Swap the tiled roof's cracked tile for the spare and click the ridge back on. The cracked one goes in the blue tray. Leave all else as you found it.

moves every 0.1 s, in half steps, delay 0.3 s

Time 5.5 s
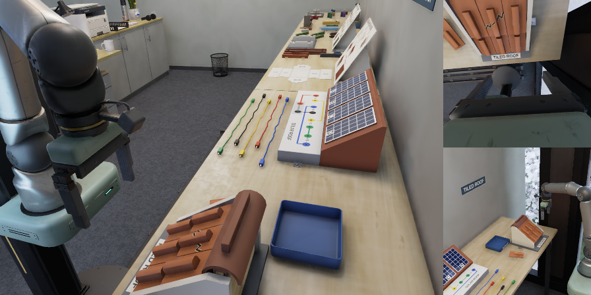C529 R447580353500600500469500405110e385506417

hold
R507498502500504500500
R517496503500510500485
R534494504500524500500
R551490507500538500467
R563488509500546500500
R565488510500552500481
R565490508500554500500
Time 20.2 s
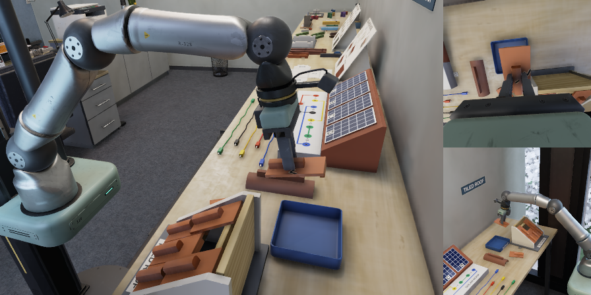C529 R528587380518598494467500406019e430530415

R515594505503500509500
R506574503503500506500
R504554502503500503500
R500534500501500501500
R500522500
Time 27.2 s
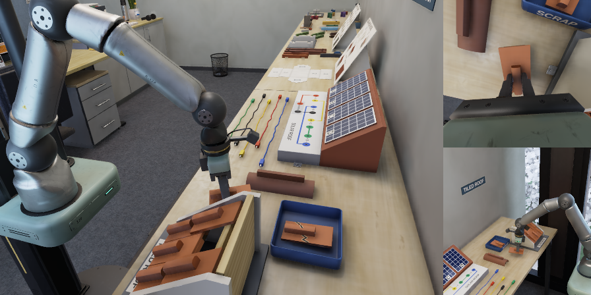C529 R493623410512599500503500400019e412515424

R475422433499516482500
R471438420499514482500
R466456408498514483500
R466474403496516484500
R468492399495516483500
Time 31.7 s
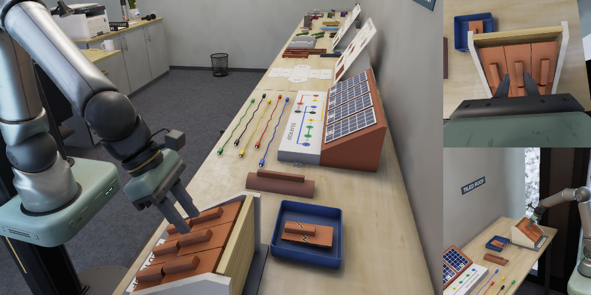C529 R478599359546588486469501405040e388507417

R550506591505500517500
R550510591505500517500
R551512589505500517500
R553514588505500517500
R555518588507500516500
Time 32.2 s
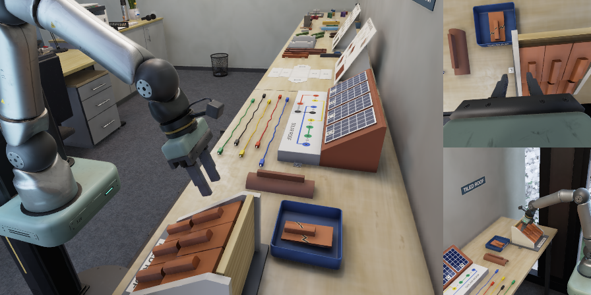C529 R489597383533594489469500405040e391507423

R554520586507500516500
R554522584505500517500e571534523
R557524584505500517500
R558526582507500516500
R557530578505500514500
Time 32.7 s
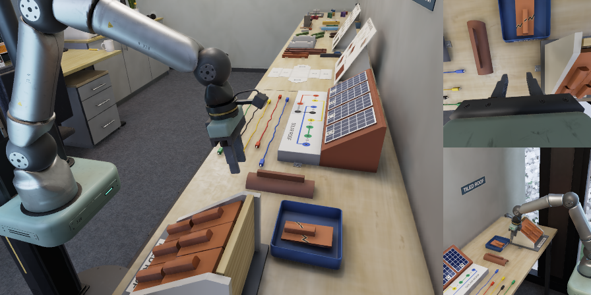C529 R503601407518598494469500405040e407513426

R556534571504500513500
R552534564505500511500
R541534544504500507500
R528532523503500506500
R518524508
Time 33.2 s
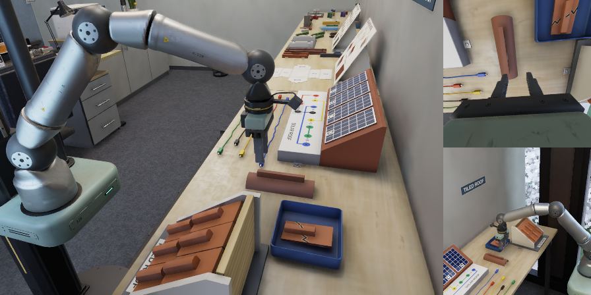C529 R519609428503600498469499405040e428526433

R510516499
R504508499
R501502499
hold
hold
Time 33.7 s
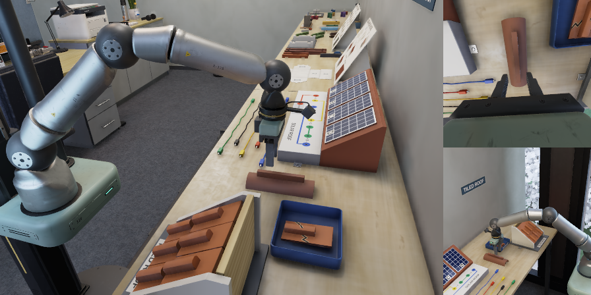C529 R525616433500600500469500405040e437535435

hold
R506512497
R511524495
R517538492
R519542493
R517538495
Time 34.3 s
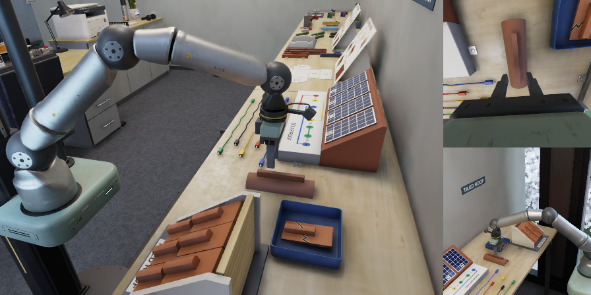C529 R526618432500600500469500405040e438536434

R513528496
R510518496
R507512499
R503508500
hold
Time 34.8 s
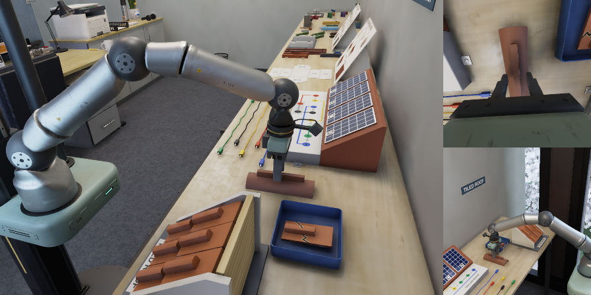C529 R530627431500600500469500405040e443543434

hold
R500500500500500500460
hold
hold
hold
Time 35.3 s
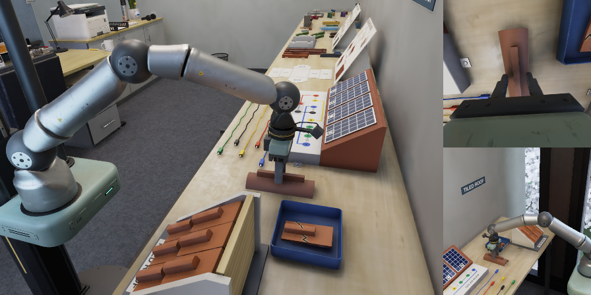C529 R531629431500600500469500405040e444544433

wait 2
R500484500
R500466500500504500500
R499440496499514499500
R497420489499524499500
R492404477500534500500
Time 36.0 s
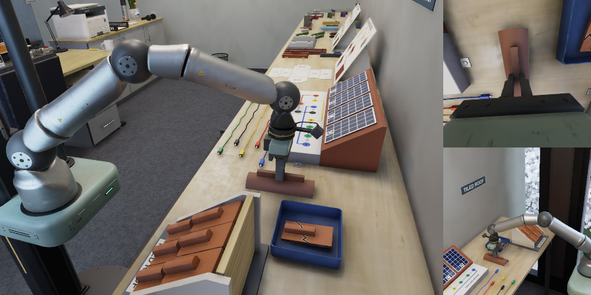C529 R531628431500600500469500405012e444544433

R487400466501540499500
R480404450499544499500
R475412436499546499500
R471426423499546499500
R466436414499548499500
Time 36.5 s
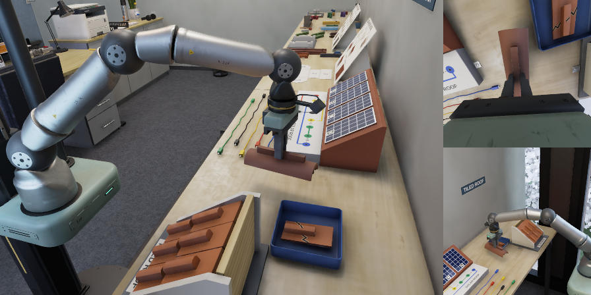C529 R529606426501600500446500416012e439537433

R464448410499550499500
R463458403499550501500
R462466401499550501500
R462474398499550499500
R459480398499548499500
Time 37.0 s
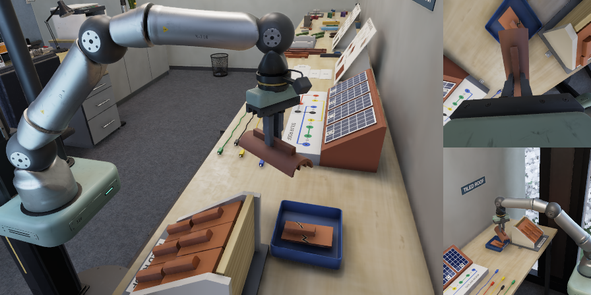C529 R521587405502600498414501449012e432530426

R459488398497546500500
R460494397497546500500
R460500397499544501500
R462506404499538501500
R466512417497532500500
